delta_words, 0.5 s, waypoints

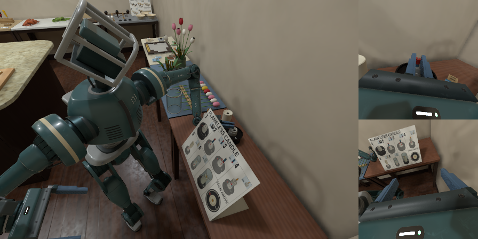R -259 481 159, 85 48 21, 25 -2 -97, 110. L 321 714 720, 96 -9 -27, -27 0 -96, 13. Base. Camera 817, 0 68 73, 100 -1 0

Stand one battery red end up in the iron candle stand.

R right 0 L left 1 down 5 tipaway 0 close 12 B500500500
